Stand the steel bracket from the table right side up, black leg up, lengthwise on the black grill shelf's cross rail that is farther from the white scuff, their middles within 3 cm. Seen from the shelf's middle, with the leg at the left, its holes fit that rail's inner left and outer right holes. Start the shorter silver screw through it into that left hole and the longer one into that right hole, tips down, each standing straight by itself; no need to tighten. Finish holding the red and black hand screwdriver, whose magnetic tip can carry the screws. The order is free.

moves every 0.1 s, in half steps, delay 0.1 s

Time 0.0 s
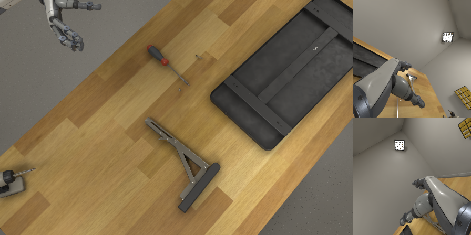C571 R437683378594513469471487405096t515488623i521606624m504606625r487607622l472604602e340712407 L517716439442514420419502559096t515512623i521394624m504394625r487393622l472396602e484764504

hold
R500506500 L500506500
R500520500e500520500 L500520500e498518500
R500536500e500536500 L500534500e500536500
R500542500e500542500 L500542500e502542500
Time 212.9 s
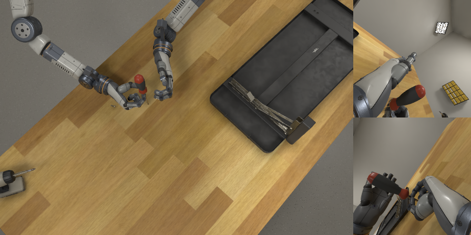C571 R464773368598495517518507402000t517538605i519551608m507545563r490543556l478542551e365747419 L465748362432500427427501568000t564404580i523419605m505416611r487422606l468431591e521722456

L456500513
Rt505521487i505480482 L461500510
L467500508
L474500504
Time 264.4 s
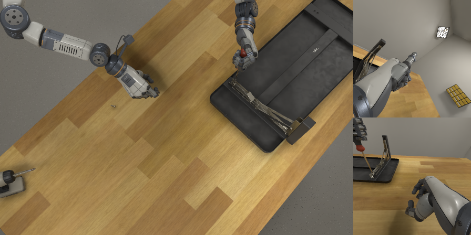C571 R471775375551583520546493412009t518530606i518564608m506543574r490540566l478539559e372717404 L532735373428504430430503572000t566405580i522464565m505467566r488468567l472462570e526701475

hold
L500510500
hold
hold
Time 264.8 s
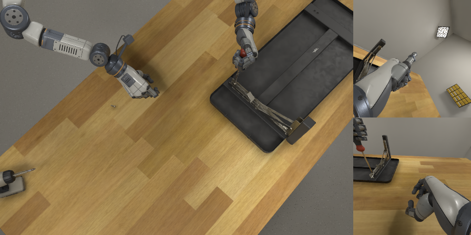C571 R471775376551583520546493412009t518530606i518564608m506543574r490540566l478539559e372717404 L532735373428505430430503572000t566405580i522464565m505467566r488468567l472462570e526701475

L500512500
hold
L498514500
hold
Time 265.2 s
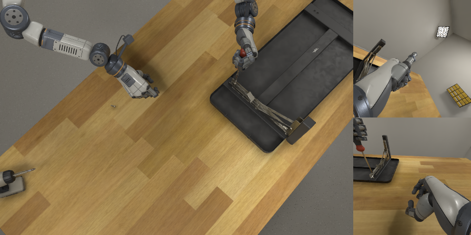C571 R471775376552583520546493412009t518530606i518564608m506543574r490540566l478539559e372717404 L532735373428505430430503572000t566405580i522464565m505467566r488468567l472462570e526701475

L500516500
L500516500
hold
L500516500
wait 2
L502514500
L502512498
L504510497
L504508499
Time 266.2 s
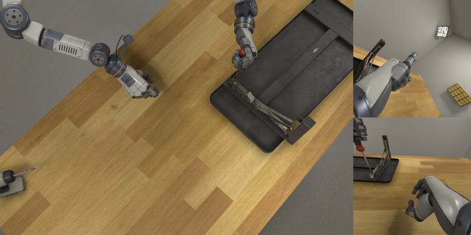C571 R471775376552583520546493412009t518530606i518564608m506543574r490540566l478539559e372717404 L532735373428506430431504572000t566405580i522464565m505467566r488468567l472462570e526701475

L502506500
L500504500
L500502500
L502500500
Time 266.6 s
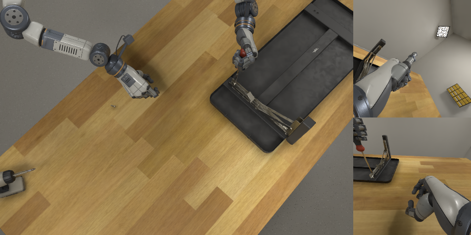C571 R471775375551583520546493412009t518530606i518564608m506543574r490540566l478539559e372717404 L532735373428505430430503572000t566405580i522464565m505467566r488468567l472462570e526701475

L500498500
L500496500
hold
hold
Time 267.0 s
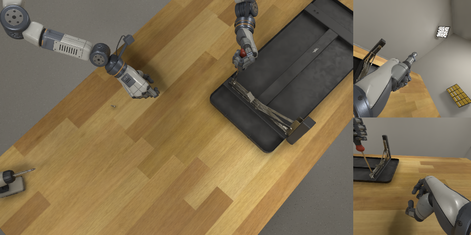C571 R471775375551583520546493412009t518530606i518564608m506543574r490540566l478539559e372717404 L532735373428504430430502572000t566405580i522464565m505467566r488468567l472462570e526701476

hold
hold
L500496500
L500492500
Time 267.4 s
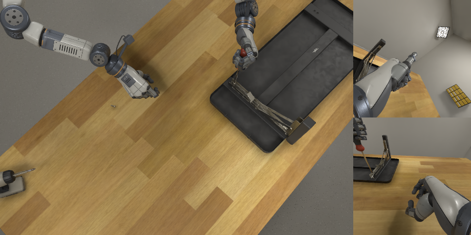C571 R471775375551583520546493412009t518530606i518564608m506543574r490540566l478539559e372717404 L532735373428504430430502572000t566405580i522464565m505467566r488468567l472462570e526701476

L500490500
L500492498
L500492498
L500492500
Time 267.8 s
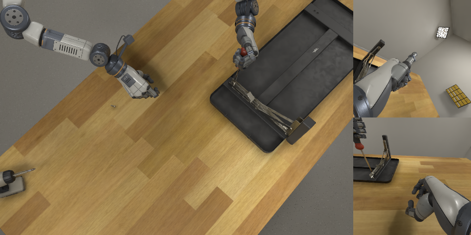C571 R471775375551583520546493412009t518530606i518564608m506543574r490540566l478539559e372717404 L532733373428504430430502572000t566405580i522464565m505467566r488468567l472462570e526700476

L500498502
L500504502
L500508500
L500508500
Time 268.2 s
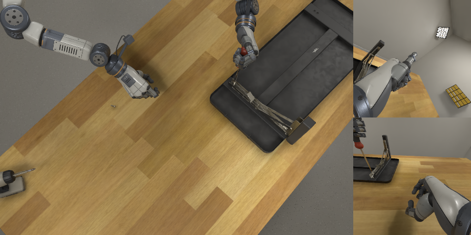C571 R471775375551583520546493412009t518530606i518564608m506543574r490540566l478539559e372717404 L532733373428504430430502572000t566405580i522464565m505467566r488468567l472462570e526700476

hold
hold
hold
hold
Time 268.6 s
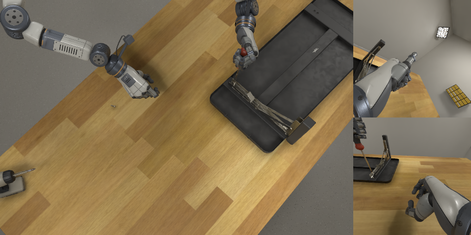C571 R471775375551583520546493412009t518530606i518564608m506543574r490540566l478539559e372717404 L532734373428504430430502572000t566405580i522464565m505467566r488468567l472462570e526701476

L500502500
hold
L500502500
L498502500
hold
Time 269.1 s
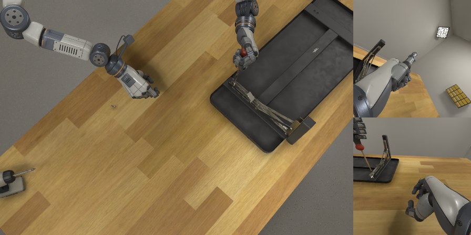C571 R471775375551583520546493412009t518530606i518564608m506543574r490540566l478539559e372717404 L532734373428504430430502572000t566405580i522464565m505467566r488468567l472462570e526701476

L500502500
hold
hold
hold
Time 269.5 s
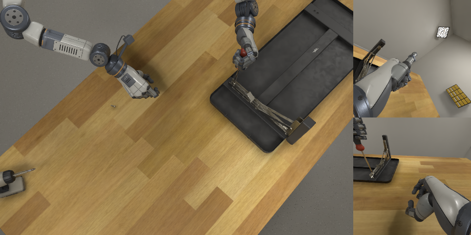C571 R471775375551583520546493412009t518530606i518564608m506543574r490540566l478539559e372717404 L532734373428504430430502572000t566405580i522464565m505467566r488468567l472462570e526701476

hold
L500500502
L500502502
hold
L500502500
